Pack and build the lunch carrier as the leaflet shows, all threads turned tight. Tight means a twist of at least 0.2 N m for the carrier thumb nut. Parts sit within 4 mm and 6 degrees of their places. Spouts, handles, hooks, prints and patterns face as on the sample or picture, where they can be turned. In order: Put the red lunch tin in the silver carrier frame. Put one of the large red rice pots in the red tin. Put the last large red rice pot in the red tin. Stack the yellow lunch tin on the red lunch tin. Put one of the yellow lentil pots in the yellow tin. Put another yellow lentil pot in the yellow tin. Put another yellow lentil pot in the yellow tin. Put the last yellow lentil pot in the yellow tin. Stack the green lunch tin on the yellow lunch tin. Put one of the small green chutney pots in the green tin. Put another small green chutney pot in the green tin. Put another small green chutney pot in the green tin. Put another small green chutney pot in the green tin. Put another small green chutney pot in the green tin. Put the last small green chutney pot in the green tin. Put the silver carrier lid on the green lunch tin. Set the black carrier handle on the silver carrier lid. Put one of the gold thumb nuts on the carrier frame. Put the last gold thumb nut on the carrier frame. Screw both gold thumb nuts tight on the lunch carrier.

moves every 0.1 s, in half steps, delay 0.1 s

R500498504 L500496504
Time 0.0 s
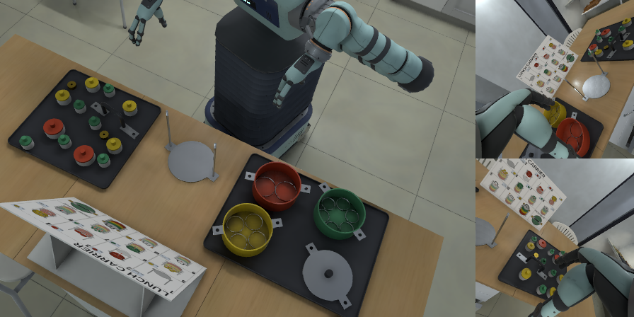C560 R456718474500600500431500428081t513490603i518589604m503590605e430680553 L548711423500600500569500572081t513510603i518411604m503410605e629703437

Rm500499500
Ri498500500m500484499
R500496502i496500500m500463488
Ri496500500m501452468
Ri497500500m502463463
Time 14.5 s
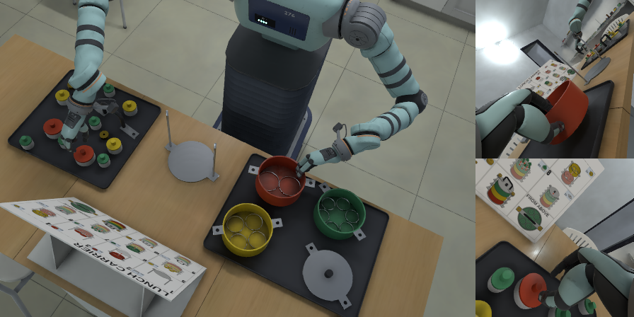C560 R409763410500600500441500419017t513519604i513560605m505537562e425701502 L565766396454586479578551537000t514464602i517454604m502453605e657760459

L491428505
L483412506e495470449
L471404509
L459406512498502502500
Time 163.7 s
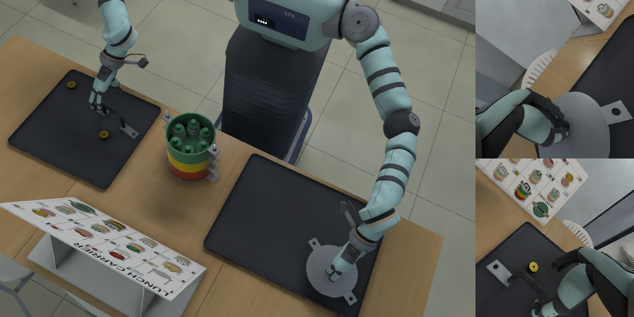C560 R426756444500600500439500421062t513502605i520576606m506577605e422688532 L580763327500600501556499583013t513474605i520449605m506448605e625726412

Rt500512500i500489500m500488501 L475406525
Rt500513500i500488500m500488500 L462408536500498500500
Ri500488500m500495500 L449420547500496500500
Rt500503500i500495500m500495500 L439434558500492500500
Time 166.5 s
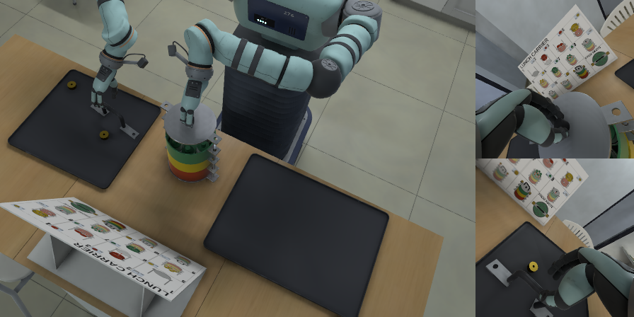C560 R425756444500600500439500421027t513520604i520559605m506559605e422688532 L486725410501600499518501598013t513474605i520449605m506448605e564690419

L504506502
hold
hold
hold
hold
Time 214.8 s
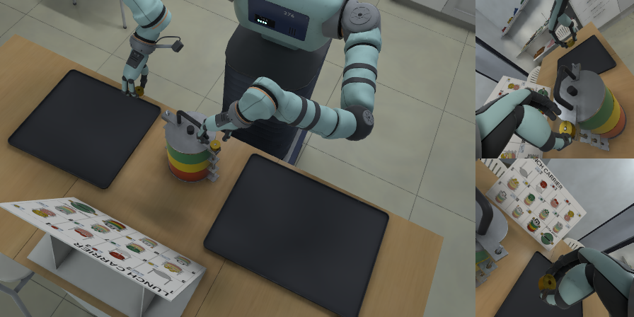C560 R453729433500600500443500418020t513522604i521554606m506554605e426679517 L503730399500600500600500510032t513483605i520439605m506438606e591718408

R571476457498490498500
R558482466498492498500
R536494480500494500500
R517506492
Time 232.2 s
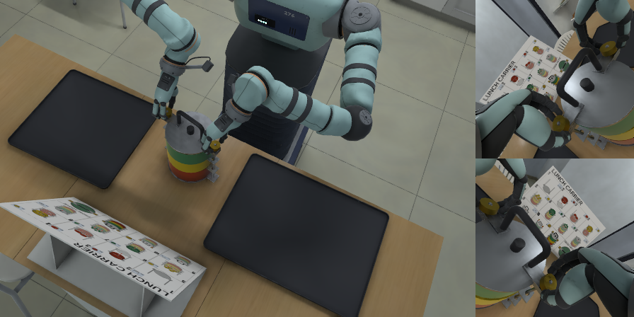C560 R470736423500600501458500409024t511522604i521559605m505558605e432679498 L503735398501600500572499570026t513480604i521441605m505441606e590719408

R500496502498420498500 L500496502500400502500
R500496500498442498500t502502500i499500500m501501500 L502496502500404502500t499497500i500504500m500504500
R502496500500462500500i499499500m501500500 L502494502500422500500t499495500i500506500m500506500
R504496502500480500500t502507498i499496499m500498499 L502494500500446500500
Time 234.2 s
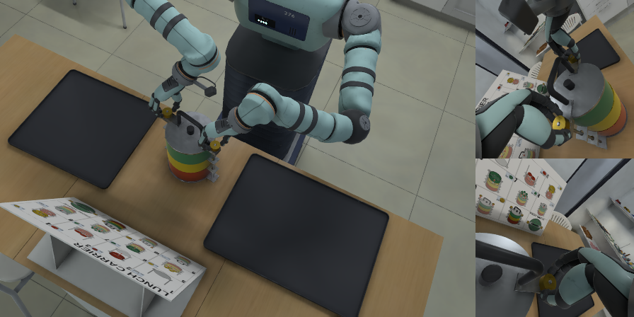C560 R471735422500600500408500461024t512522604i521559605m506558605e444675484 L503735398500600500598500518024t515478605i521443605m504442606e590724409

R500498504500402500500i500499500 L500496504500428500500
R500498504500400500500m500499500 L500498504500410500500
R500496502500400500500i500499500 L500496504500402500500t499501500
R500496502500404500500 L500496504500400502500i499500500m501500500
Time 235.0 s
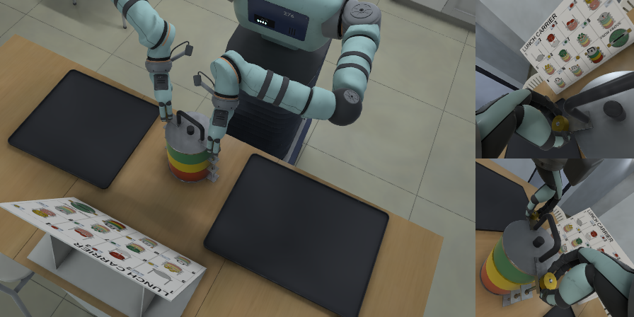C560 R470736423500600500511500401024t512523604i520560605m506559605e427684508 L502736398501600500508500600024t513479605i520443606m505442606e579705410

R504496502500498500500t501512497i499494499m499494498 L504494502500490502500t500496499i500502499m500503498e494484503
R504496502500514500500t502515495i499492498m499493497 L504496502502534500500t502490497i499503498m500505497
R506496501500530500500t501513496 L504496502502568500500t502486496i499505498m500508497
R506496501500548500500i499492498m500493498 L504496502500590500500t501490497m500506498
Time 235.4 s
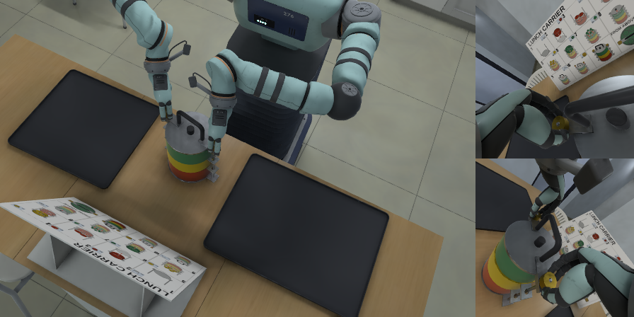C560 R470736423500600500508500400020t512526604i520559605m505557604e427685508 L502736398501600500512500599020t513476605i520444605m505443605e577700411

R504496502500570500500t503513496 L504496502500598502500t501488497i499507499m500508498
R504496502500590500500 L504496500500598502500t501487496i499507498
R504496500500598500500 L504496500500600500500t501485495i499508498m500509497
R504496500500600500500 L504496500500596500500t501484495
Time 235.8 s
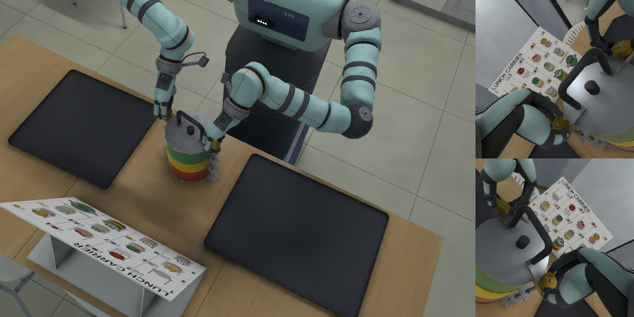C560 R470736423501600500454500411019t511525604i520558605m505556604e430681501 L503735398500600500575500566020t513476605i520445605m505443606e589715408

R502496500500600502500 L502496500500582500500
R502496498500596502500t503510497i499495499m500496499 L502496500498564500500t501488497i499506499m500507498
R502496500500580502500t501504499i500498500m500499500 L502496502498542502500t500496499i499502499m500502499
R502496500500554502500t500499500i500501500m500501500 L500496502500522500500t499500500i500499500m500499500
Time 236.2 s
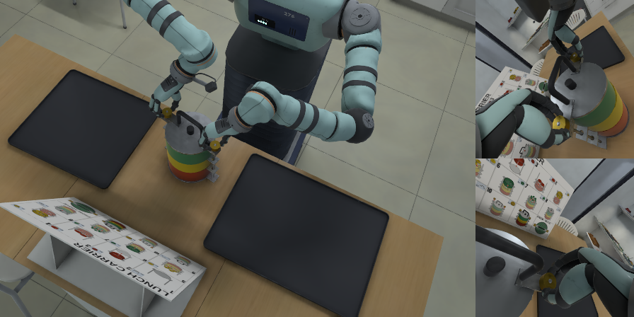C560 R471736423501600500407501464020t511524604i520557605m505556604e441676487 L503735398500600500599500516020t514476605i521444605m506444606e592722408

R500496502500510502500i500502500m500502500 L500496502500504500500t499501500m500498500
R500496502500468500500t501499500 L502496502500486500500t499502500i500498500m500498500
R500496502500434500500t501500500 L502496504500466500500i500498500m500497500
R500496504500412500500 L500496504500448498500t500502500i500498500
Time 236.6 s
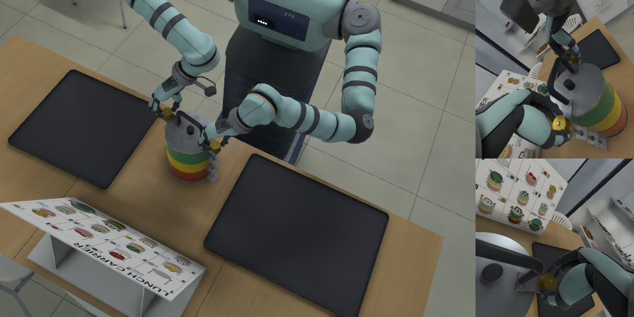C560 R471736422500600500408500460024t511522604i520559605m505558605e443675485 L503735398500600500598500518024t514479605i521442605m506441606e592722408

R500496504500404500500i500499500 L500496504500428498500m500499500e492480499
R500498504500402500500i500498500 L500498502498410500500t500501500
R500498502500402498500 L500496502498402500500t499501500m500501500
R500498502500408498500i500498500 L502496502500408502500i499500500
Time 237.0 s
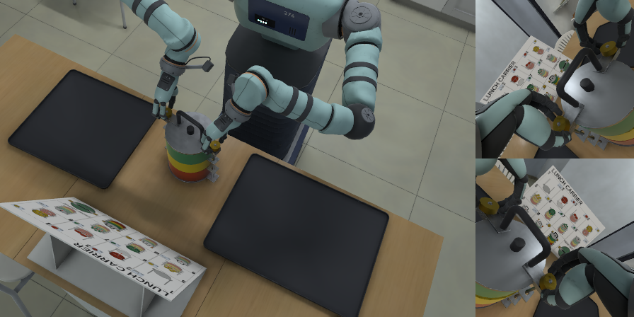C560 R470736423499600501458500409023t511523604i520559605m505558605e432679498 L503736398501600500572500570027t514480605i521441605m506440606e591716408

R500496502498442500500i500497500m500499500 L502496502500442502500
L502496502
hold
R504496500500500498500i499496499 L504496502500500500500
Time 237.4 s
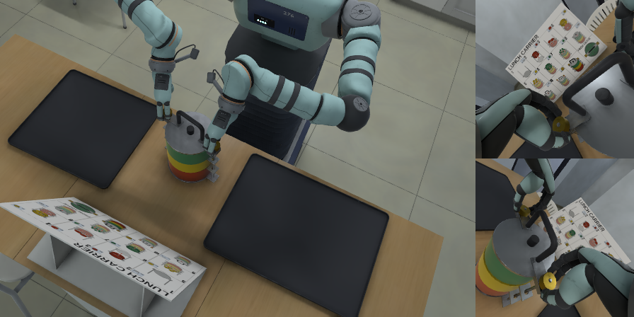C560 R470736423499600500491500400023t511523604i521559605m505558605e428683506 L502735398500600500543500590027t513480605i520441605m506441606e585709408

hold
L502496502
R502496502500496500500 L502496502500494500500
R504496502500478500500i500496499 L502498502500458500500
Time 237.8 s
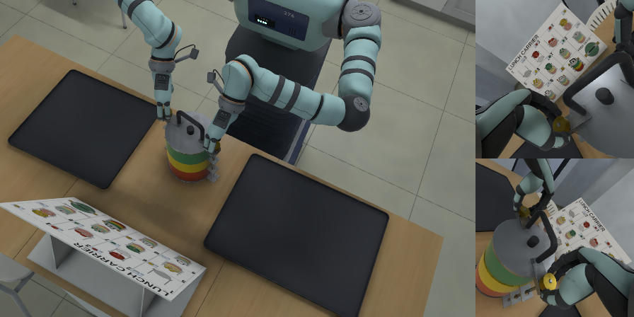C560 R470736422500600500492500400023t511522604i520558605m505558605e428683506 L503735398500600500543500590027t513480605i520441605m506441606e585708408

R502496504500462500500t501499501i500499500m501498501 L502498504500424500500t500496500i500503500m500504500
R498496504498466500500t502502500m500499500 L500494504498426500500t500494500i500505500m500506500
R500496502498478500500t502508498i499497499m500497499 L500494502498448502500i500505500
R504498502500496500500t502515495i499493498m500494497 L504494502500490502500t500497499i500502499m500503498
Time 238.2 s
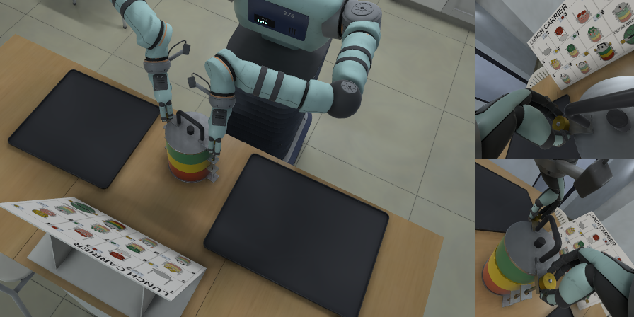C560 R470735422500600499514499401023t512523604i520559605m505558605e427684508 L502735398501600499497501600022t513478605i520443606m506442606e577698411

R504498502500512500500t501515495i499492498m500493497 L506496503500532500500t501491497i499503499m499506497e519542488
R506496503500530500500t501509498i499494499m500496499 L504496502502568500500t502486496i499506498m499508496
R504496502502548500500t501508498m500496499 L504496502502590500500t501485495i499508498m499509497
R504496500502570502500i499494499m500495499 L504496500500598500500m500509497
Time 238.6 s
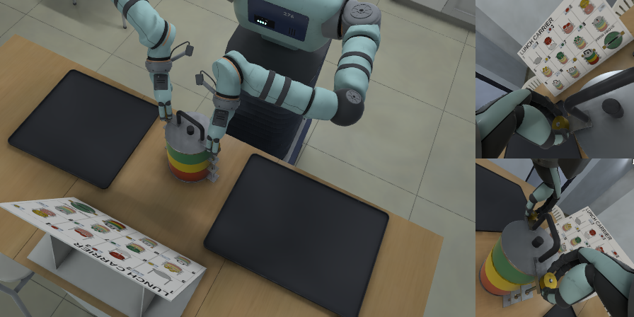C560 R470736423501600500500500400020t512525604i520558605m505557605e427684508 L502735398500600501529499596020t514476604i520444605m505443605e580704410

R504498502500590502500t502511497i499493498m500494498 L504496500498598500500t500485496i499508498m500510497
R504498500500598500500t502509498i499494499m500495499 L504496500500598502500m500509497
R502496500500600500500t502511497i499493498m500495498 L504496500500596502500t499485495
R502496500500600502500t502513496m500494498 L502496500500582502500
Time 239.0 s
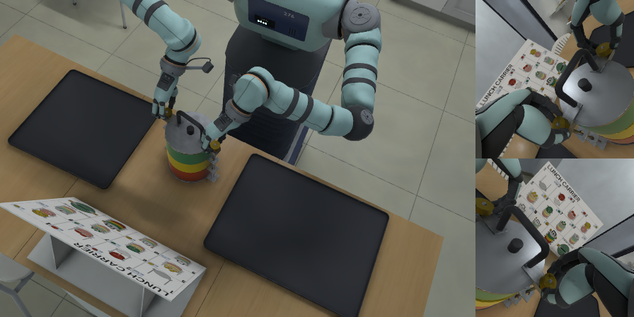C560 R470736423501600500438501422020t512524604i520557605m505556605e432680497 L503735398500600500586500551019t515476605i520444605m505444606e591718408

R502498500500594502500t502511497i499495499m500496499 L502496500500564500500t499488497i499506499m500506498
R502496502502578502500t500504499i499499500m500499500 L502496500500542500500t499496499i500502499m500502499
R500496502502556502500t500499500i500501500m500501500 L500496500500524500500t500501500i500499500m500499500
R500498502500530500500t500499500i500502500m500502500 Lt500501500
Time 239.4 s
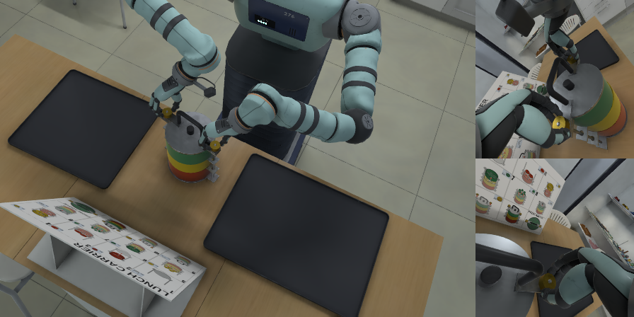C560 R471735422500600500403500475021t512523604i521558605m505556605e444675484 L503735398499600499599501512020t515477605i520444605m505443606e592722409

Rt501499500i500502500 Lt499502500i500498500m500498500
Lt499502500i500498500m500497500
hold
R502496500500496500500i500499500 Lt499501500m500499500
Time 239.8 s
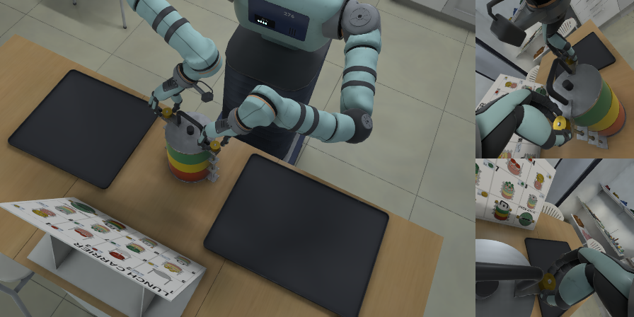C560 R470736422500600500401500483024t512522604i521559605m505558605e446675482 L503735398500600499600500509026t516479605i520441605m505441606e591722409

R502496500500478500500 L502498504500494500500
R502498502500456500500 L502498504500484500500t499501500
R500498504500432500500 L502498504500466500500t498501500
R500498504500412500500 L502496504500446500500m501500500e500492500
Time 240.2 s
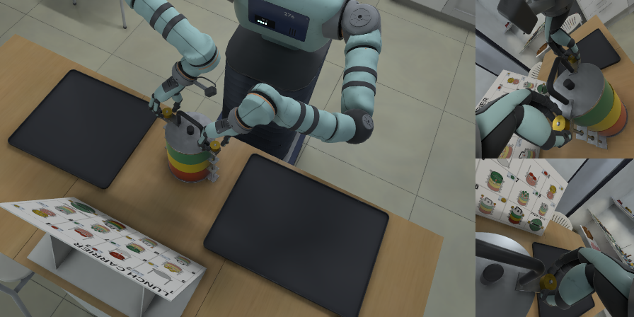C560 R471736422500600500408500460024t512522604i521559605m505558605e443675484 L503736398500600500598500518027t515480605i520441605m505440606e592722408

R500496504500404500500 L500496502500426498500
R500498504500402500500 L500496504500410500500
R500498502500402498500 L500498504500402500500
R500498502500404498500i500499500 L500496502500400500500
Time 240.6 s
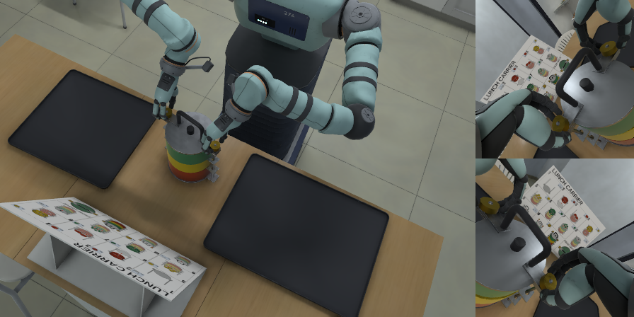C560 R470736423499600501458500409024t512522604i521559605m505559605e433679498 L503736398500600500571500570027t513480605i520441605m505440606e591717408

R500496502498420498500 L500496502500400502500
R502496502498440498500t500502500i499500500m500501500 L502494502500404502500t499497500i500503500m500504500
R502496500498462500500t500504500 L502494502498422500500t499494500i500506500m500506500
R502496500498480500500 L502494502498446500500
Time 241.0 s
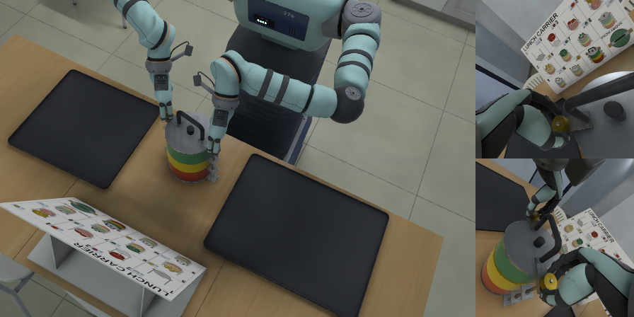C560 R470736422500600500511500401024t512522604i520559605m505559605e427684507 L502736398500600500507500600025t513479605i520442605m506441606e580702410

R504496500500496498500t501502500i500498500m500498500 L504496502500490502500t500498500i499501500m500502499e490504503
R504496500500512500500t501508498i500494499m500495499 L504496502502534500500t501493498i499503499m500505498
R504496500500526500500t501513496i499491498m500492498 L504498502502568500500t502487496i498506498m499508496
R504496502500540500500t501514495 L504498502502590500500t502485495i499508497m499509496
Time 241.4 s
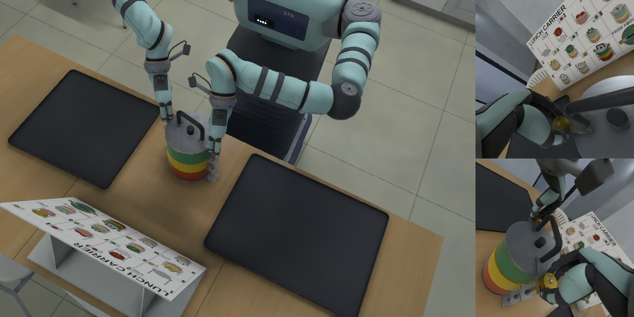C560 R470736422500600500510500400021t512524604i520558605m505557605e427685508 L502735398501600500510500599021t513476605i520443606m506442606e577700411

R504496502502566500500t502516495i499492498m500493498 L504496502500598502500t501484495i499510497m500511496
R504496502502588500500 L504496500500598502500
R504496500500596502500t503515496 L504496500500600500500i499509498m500510497
R502496500500598502500 L502496502500598500500e520548504
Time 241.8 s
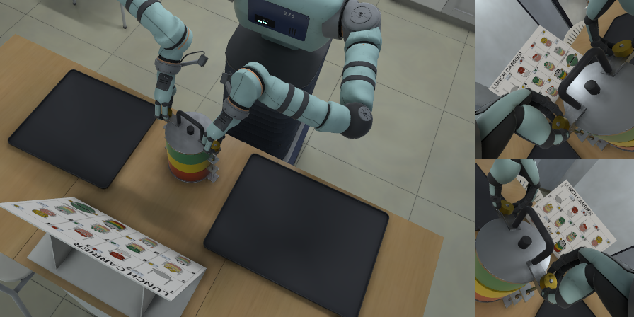C560 R470736422501600501458501409020t511525604i520558605m506557605e430682502 L503736398500600500574499567019t513476604i521445605m506444605e589715408

R502496500500598502500 L502496502498582502500
R502496500500596502500t503512497i499494499m499495499 L502496500498562502500t501488496i499506498m500507497
R502496502500578502500t501504499i500498500m500498500 L502496502500542500500t500496499i500502499m500502499
R502496502500552502500t500500499i500501500m500501500 L502496502500524500500t499500500i500499500m500499500
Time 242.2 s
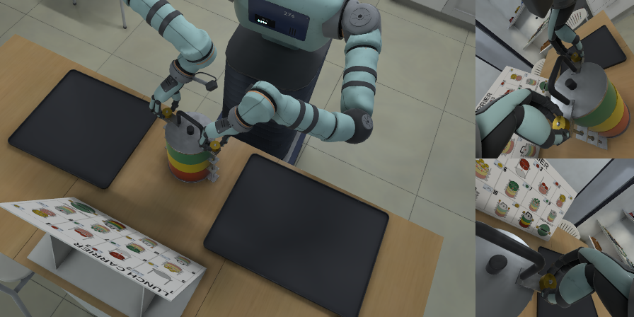C560 R471736422500600500409500459020t511524604i520557605m505557605e441676487 L503736398500600500598500517019t514476604i521445605m505444606e592723409

R502496502500510500500t500499500i500502500m500502500 L500496502500504500500t499501500i500499500m500498500
R500498504500468500500t500499500i500502500 L500496504500486500500t499502500i500498500m500498500
R500498504500434500500m500501500 L502496504498466498500t500502500i500498500m500497500
R500496502500412500500t500499500i500501500 L502496502498448498500t500502500i500498500
